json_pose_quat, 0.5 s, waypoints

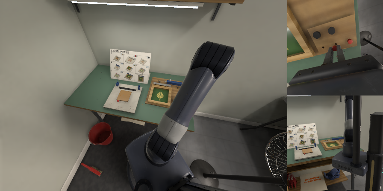R 257 -365 57, 0 -1 -100, -62 -78 0, 15. Base. Camera 8 119 729, 56 -27 -79, -44 -90 0
{"arm": {"position": [0.257, -0.365, 0.057], "rotation": [0.002, 0.944, -0.330, 0.003], "gripper": 0.015}, "base": [0.000, 0.000, 0.000]}

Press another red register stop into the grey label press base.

{"arm": {"position": [0.302, -0.290, 0.087], "gripper": 0.000}}
